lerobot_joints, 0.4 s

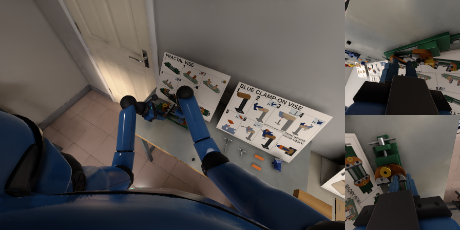R joints -31 30 74 0 -103 139, 532 59 992, 2 0 -100, -95 31 -2, 22. L joints 13 6 102 41 -94 111, 519 171 1006, 31 -60 -74, 90 45 1, 23. Torso joints 804. Base. Camera 92 15 1717, 53 12 -84, 22 -97 0
{"right_j1.pos": -31.3, "right_j2.pos": 29.8, "right_j3.pos": 74.2, "right_j4.pos": -0.4, "right_j5.pos": -103.3, "right_j6.pos": 139.5, "right_grip.pos": 23, "left_j1.pos": 13.4, "left_j2.pos": 5.5, "left_j3.pos": 101.8, "left_j4.pos": 40.7, "left_j5.pos": -94.2, "left_j6.pos": 110.9, "left_grip.pos": 24, "t1.pos": 804.1, "forward.pos": 0.0, "left.pos": 0.0, "turn_left.pos": 0.0}

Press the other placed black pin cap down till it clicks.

{"right_j1.pos": -31.0, "right_j2.pos": 30.3, "right_j3.pos": 71.4, "right_j4.pos": 0.3, "right_j5.pos": -102.0, "right_j6.pos": 139.2, "right_grip.pos": 24, "left_j1.pos": 13.4, "left_j2.pos": 6.1, "left_j3.pos": 101.1, "left_j4.pos": 40.7, "left_j5.pos": -94.2, "left_j6.pos": 110.9, "left_grip.pos": 24, "t1.pos": 802.7, "forward.pos": 0.3, "left.pos": 0.0, "turn_left.pos": 0.0}
